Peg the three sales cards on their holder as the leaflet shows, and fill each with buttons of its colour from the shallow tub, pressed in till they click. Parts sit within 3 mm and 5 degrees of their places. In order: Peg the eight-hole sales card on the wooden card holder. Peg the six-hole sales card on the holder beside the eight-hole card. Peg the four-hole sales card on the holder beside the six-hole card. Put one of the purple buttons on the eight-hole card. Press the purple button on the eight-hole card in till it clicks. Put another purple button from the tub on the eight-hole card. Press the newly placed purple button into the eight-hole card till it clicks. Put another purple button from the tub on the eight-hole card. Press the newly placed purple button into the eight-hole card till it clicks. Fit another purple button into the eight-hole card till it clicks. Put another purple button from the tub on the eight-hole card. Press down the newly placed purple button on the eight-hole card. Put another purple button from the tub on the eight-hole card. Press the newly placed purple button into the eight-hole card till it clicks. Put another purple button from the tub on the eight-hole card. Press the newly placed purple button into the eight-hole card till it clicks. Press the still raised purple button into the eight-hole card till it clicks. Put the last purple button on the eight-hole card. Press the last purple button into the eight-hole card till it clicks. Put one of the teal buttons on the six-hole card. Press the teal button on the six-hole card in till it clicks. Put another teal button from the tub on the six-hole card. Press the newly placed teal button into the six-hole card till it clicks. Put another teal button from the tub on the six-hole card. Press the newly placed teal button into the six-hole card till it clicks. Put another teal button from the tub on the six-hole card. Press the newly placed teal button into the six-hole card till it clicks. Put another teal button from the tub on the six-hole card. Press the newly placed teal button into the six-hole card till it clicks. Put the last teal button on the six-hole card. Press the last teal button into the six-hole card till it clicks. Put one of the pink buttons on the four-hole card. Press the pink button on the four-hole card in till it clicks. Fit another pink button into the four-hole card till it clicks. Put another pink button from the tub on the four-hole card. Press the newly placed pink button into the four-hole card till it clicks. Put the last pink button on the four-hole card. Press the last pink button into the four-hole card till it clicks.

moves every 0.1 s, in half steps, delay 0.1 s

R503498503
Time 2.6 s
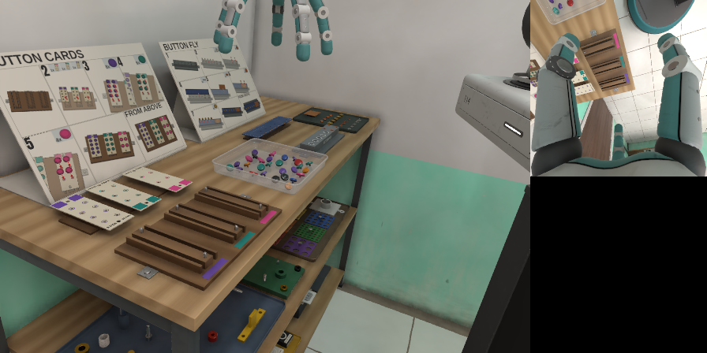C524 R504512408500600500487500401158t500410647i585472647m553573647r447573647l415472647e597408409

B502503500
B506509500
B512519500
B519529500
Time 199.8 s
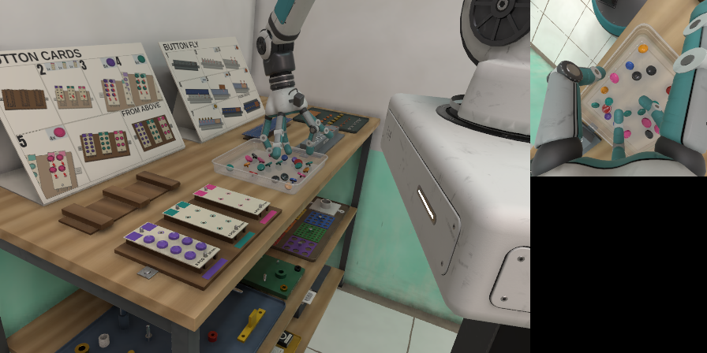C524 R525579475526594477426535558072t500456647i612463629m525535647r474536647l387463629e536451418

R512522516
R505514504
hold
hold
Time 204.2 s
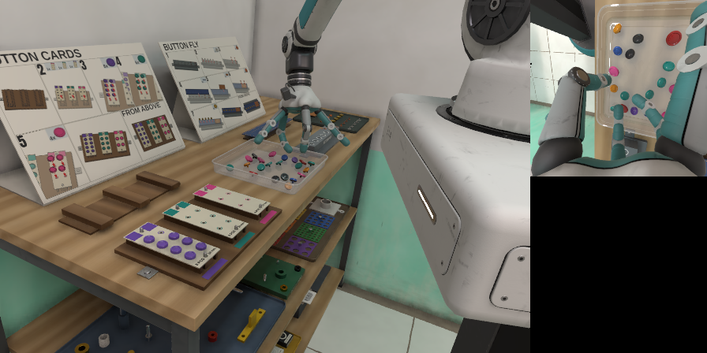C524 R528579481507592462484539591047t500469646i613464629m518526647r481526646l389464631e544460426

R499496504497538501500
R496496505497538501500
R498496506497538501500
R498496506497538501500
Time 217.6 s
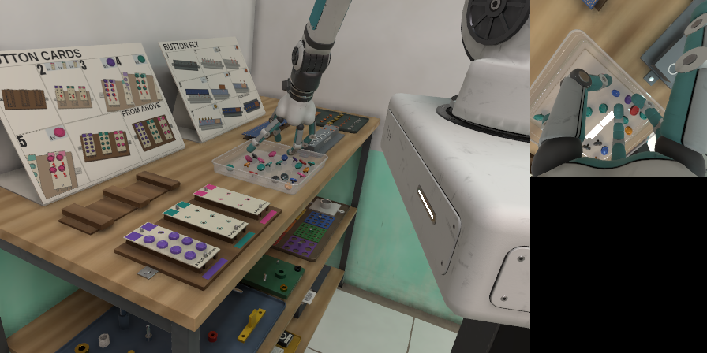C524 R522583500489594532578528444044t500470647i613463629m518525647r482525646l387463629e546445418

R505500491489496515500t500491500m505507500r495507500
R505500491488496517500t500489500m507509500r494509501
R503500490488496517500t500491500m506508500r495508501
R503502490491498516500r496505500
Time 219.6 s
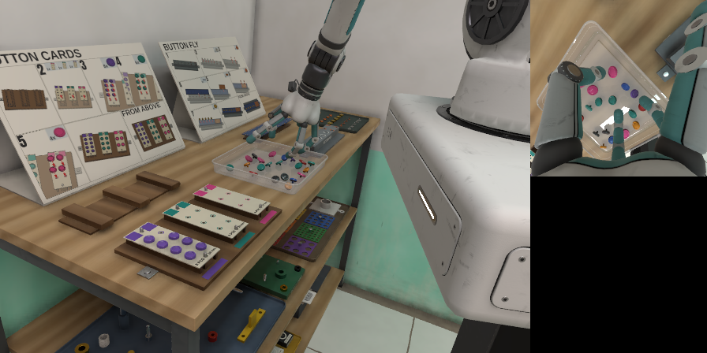C524 R520582497473594521575534443072t500456647i613463629m526536647r474535647l387463629e550445419

R501494498501492498500
R499490496499484497500t500503500m499498500r501499500
R499490496499474497500t500506500m497495500r503496500
R499494496499466497500t500509500m495492500r505493500
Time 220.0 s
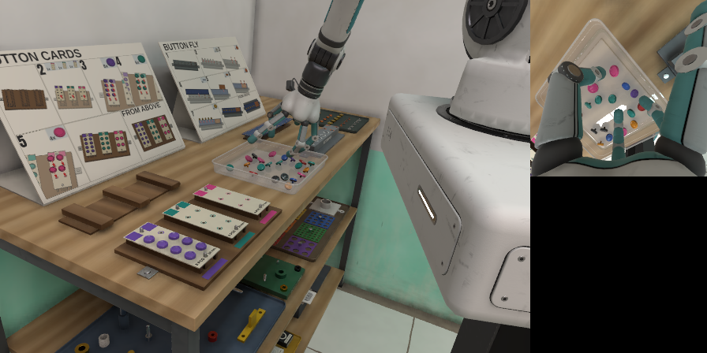C524 R520581496472594518579533449070t500457647i613463629m525535647r474535647l387463629e550445419

R499496496497462497500t500506500m497495500r506492500
R497494495497462495500t500506500m496495500r503496500
R497494495499462496500m497496500r503496500
R498494493499462496500t500508497i498500501m495494498r503496498l502500502
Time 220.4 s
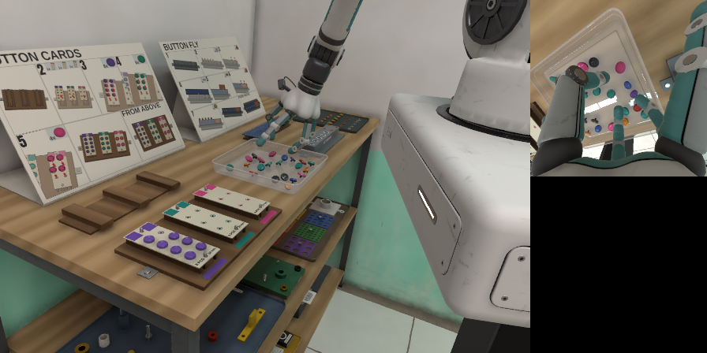C524 R519581496472595509591530472054t500466647i613463629m521529647r480528647l387463629e551447420

R500496494499462496500t500501500i500500499m499499500r501499500l500500501
R500496494499462496500i501500499m499500500
R500496494499462496500i502500499m501501501r500501501
R500494494501462498500i501500500
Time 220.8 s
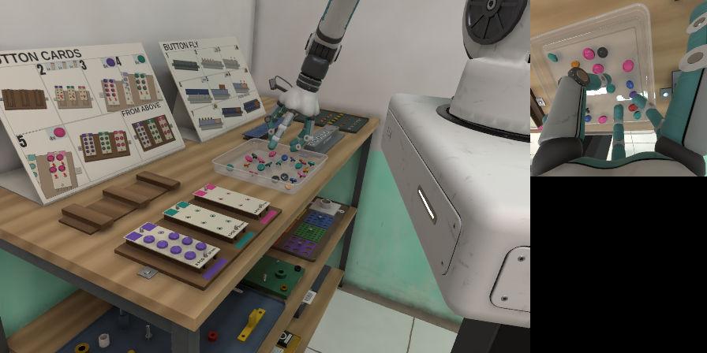C524 R519580494474597499596526503049t500468647i613463628m519526647r481527646l388464630e550449422

R500494494501462498500l498500498
R502494494501462496500
R502496492501462496500l498499498
R502496492501462496500l497499497
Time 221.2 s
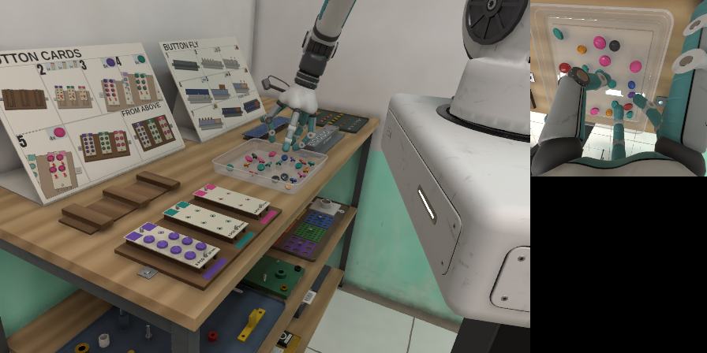C524 R519579493477597494593524527049t500468647i613464629m519526647r481527647l389464631e550451422

R502496494501462496500
R504496495501462496500l499499499
R504496493501462498500l499499499
R504496493501462498500
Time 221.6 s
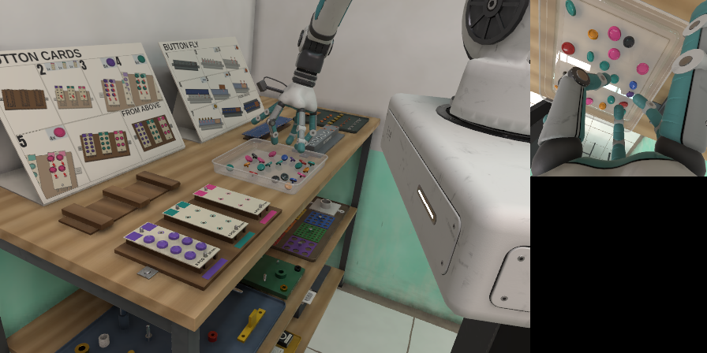C524 R520579492482598488581522555049t500468647i613464629m519526647r481527647l388463630e548452423

R506496494503462499500
R506496495503462499500
R506496495501462498500
R506498495501462498500
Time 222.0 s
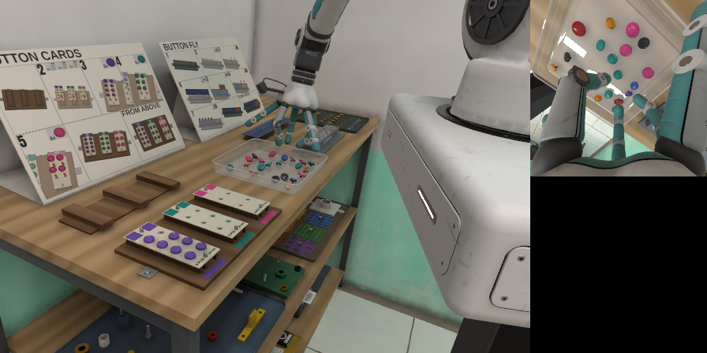C524 R521578491486598485565520574049t500468647i613464629m519526647r481527647l387463629e548453423

R508498496500462500500
R508498496500462500500
R509498497502462501500
R508498496500462500500
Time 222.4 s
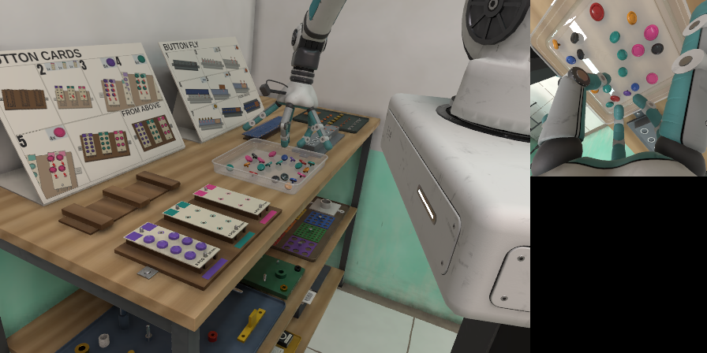C524 R523579491492598482541520589049t500468647i613464629m519526647r481527647l387463629e547454424

R507498498500462500500
R507498498500462500500
R509498499500462500500
R508500500498462499500
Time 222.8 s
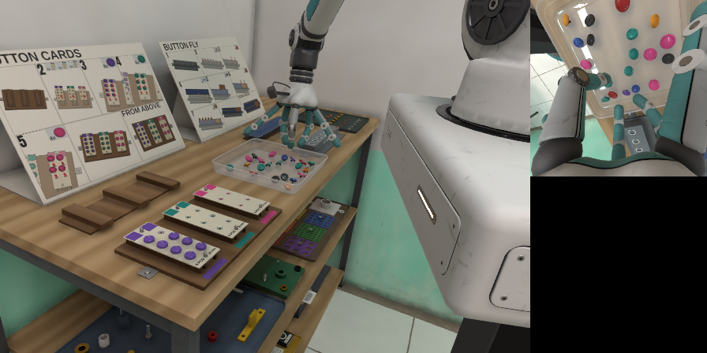C524 R525578491497598480511520597049t500468647i613464629m519526647r481527647l387463629e546455424

R506500500498462499500
R507500498498462499500
R508498500498462499500
R508500500498462499500
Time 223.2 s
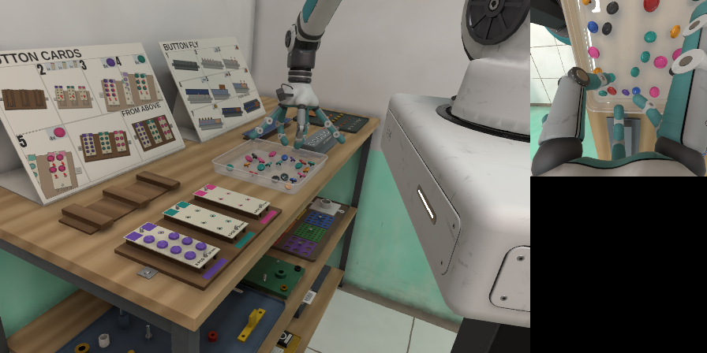C524 R526579491504598478483522596049t500468647i613464629m519526647r481527647l387463629e545457425

R508500500498462499500
R508500502496462499500
R506500502496462499500
R506502502497464497500
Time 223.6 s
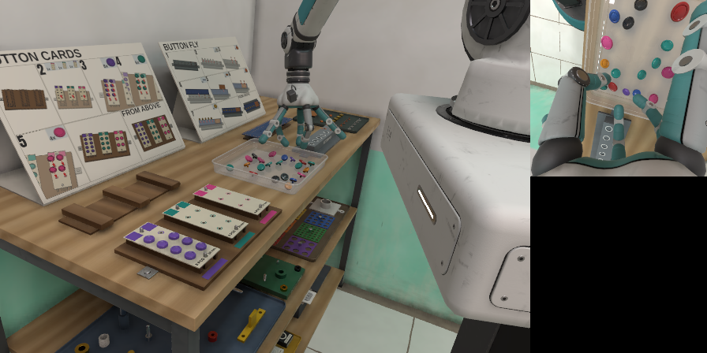C524 R528579492510597478460524588049t500468647i613464629m519526647r481527647l387463629e544459425

R506500502497464497500
R504500501497462497500
R504500501497462497500
R505502504497462497500
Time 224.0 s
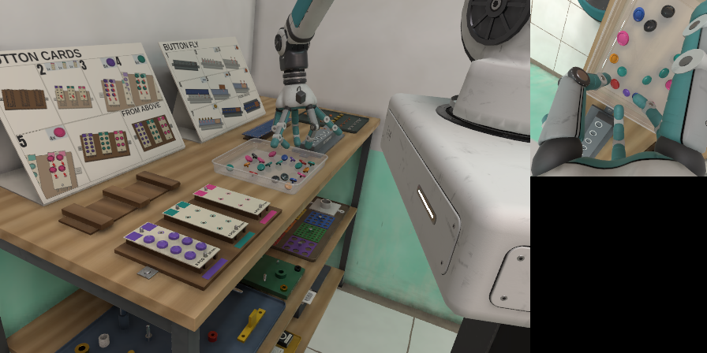C524 R529580493518596479438527573049t500468647i613464629m519526647r481527647l387463629e542461425

R505502504497462495500
R503500503497462495500
R501500503495462494500
R503500503495462494500
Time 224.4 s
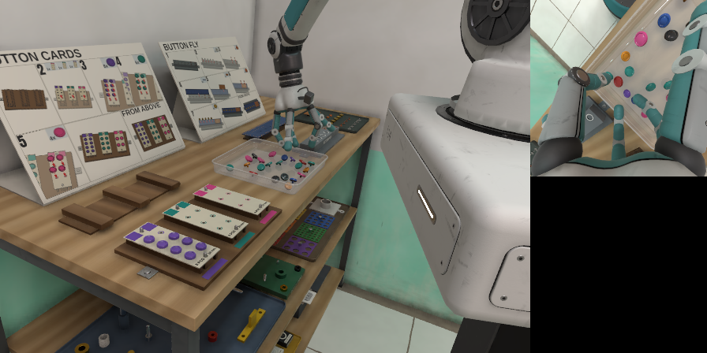C524 R530580494526595483421531552049t500468647i613464629m519526647r481527647l387463629e540462425

R503502503498464493500
R501500503500464494500
R499500502498462493500
R499500502498462493500
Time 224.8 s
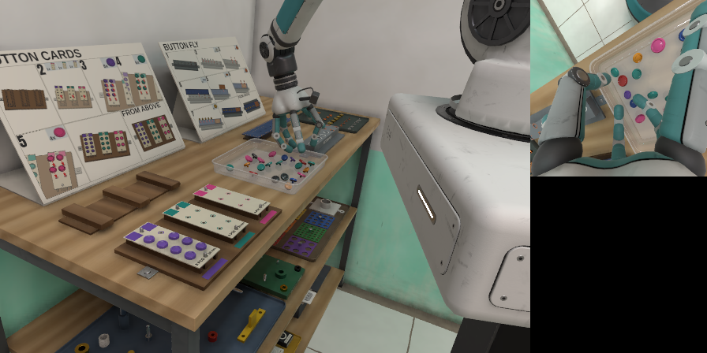C524 R530581495535593490410537524049t500468647i613464629m519526647r481527647l387463629e536462424

R502502501500462492500
R501502503500464492500
R499500502500468494500
R500502500499472496500
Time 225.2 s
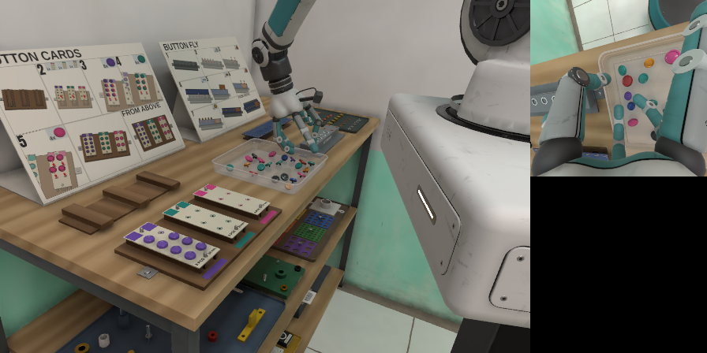C524 R530582496541591498409541502049t500468647i613464629m519526647r481527647l387463629e535461423

R501502498501480496500
R501504498501488496500
R501502498
hold
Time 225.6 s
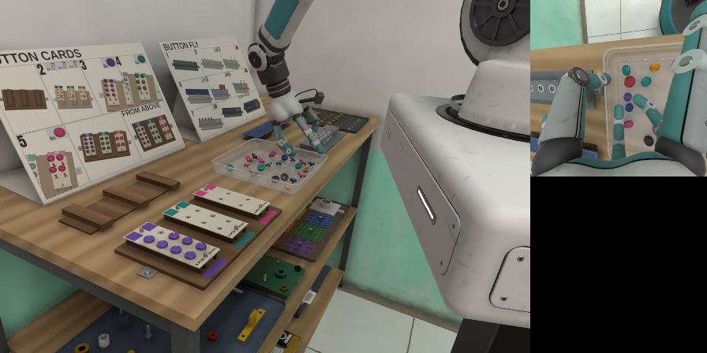C524 R530583497544590504411544491049t500468647i613464629m519526647r481527647l387463629e533460422

hold
hold
R508512500502502501500
R512524502501504503500
R510524501499504502500
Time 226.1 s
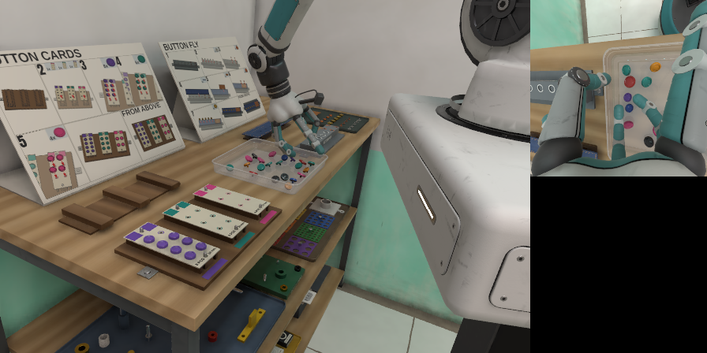C524 R531584497544590504411544491049t500468647i613464629m519526647r481527647l387463629e533461422

R504514499500502500500t500502500m498498500r501498500
R499508497t500502499m499498499r500499499
R497504497t500504499i498500502m498497499r501498499l502501502
R497502497t500503500i500499500m498498500r501498500l500501500
